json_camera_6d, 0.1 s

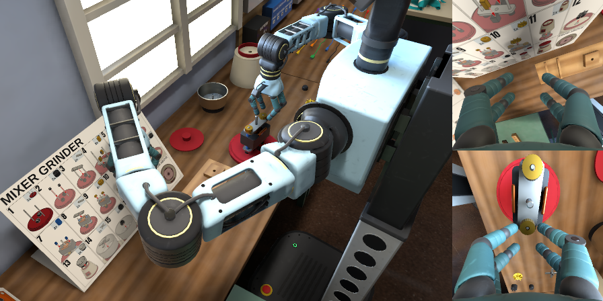R 129 -128 1094, 0 71 71, -82 -40 40, 29, tips 18 -22 131, 19 23 131, -19 21 131, -19 -21 131. L -214 53 820, 1 71 70, 76 -46 46, 43, tips 19 30 131, 19 -30 131, -19 -29 131, -19 30 131. Base. Camera 815, 0 -71 -70
{"right": {"position": [0.129, -0.128, 1.094], "rotation": [-0.567, 0.580, -0.585, -0.824, -0.402, 0.400], "gripper": 0.029, "thumb": [0.018, -0.022, 0.131], "index": [0.019, 0.023, 0.131], "middle": [-0.019, 0.021, 0.131], "ring": [-0.019, -0.021, 0.131]}, "left": {"position": [-0.214, 0.053, 0.820], "rotation": [-0.654, -0.525, 0.545, 0.757, -0.465, 0.460], "gripper": 0.043, "thumb": [0.019, 0.030, 0.131], "index": [0.019, -0.030, 0.131], "middle": [-0.019, -0.029, 0.131], "ring": [-0.019, 0.030, 0.131]}, "base": [0.000, 0.000, 0.000]}

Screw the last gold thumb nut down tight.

{"right": {"position": [0.118, -0.130, 1.096], "rotation": [0.078, 0.706, -0.704, -0.997, 0.053, -0.058], "gripper": 0.029, "thumb": [0.018, -0.022, 0.131], "index": [0.019, 0.023, 0.131], "middle": [-0.019, 0.021, 0.130], "ring": [-0.019, -0.021, 0.130]}, "left": {"position": [-0.215, 0.053, 0.820], "rotation": [-0.654, -0.525, 0.545, 0.757, -0.464, 0.460], "gripper": 0.043, "thumb": [0.019, 0.030, 0.131], "index": [0.019, -0.030, 0.131], "middle": [-0.019, -0.029, 0.131], "ring": [-0.019, 0.030, 0.131]}, "base": [0.000, 0.000, 0.000]}
